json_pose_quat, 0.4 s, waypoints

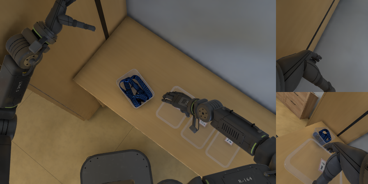R 355 -337 63, -1 2 -100, 69 73 1, 81, tips 13 -22 97, 18 101 98, 4 102 99, -10 101 96, -24 89 85. L 568 -83 505, -1 -99 -13, -90 6 -44, 81, tips 13 10 103, 18 -89 104, 3 -89 105, -11 -90 102, -24 -88 86. Camera 197 -154 1033, 25 -4 -97, -14 -99 0
{"right": {"position": [0.355, -0.337, 0.063], "rotation": [0.007, -0.369, -0.929, -0.010], "gripper": 0.081, "thumb": [0.013, -0.022, 0.097], "index": [0.018, 0.101, 0.098], "middle": [0.004, 0.102, 0.099], "ring": [-0.010, 0.101, 0.096], "little": [-0.024, 0.089, 0.085]}, "left": {"position": [0.568, -0.083, 0.505], "rotation": [0.353, 0.395, -0.638, 0.559], "gripper": 0.081, "thumb": [0.013, 0.010, 0.103], "index": [0.018, -0.089, 0.104], "middle": [0.003, -0.089, 0.105], "ring": [-0.011, -0.090, 0.102], "little": [-0.024, -0.088, 0.086]}}

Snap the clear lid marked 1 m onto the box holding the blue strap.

{"right": {"position": [0.381, -0.304, 0.091], "rotation": [0.009, -0.238, -0.971, -0.008], "thumb": [0.011, -0.017, 0.099], "index": [0.018, 0.090, 0.103], "middle": [0.004, 0.098, 0.101], "ring": [-0.010, 0.096, 0.098]}, "left": {"position": [0.569, -0.083, 0.504]}}
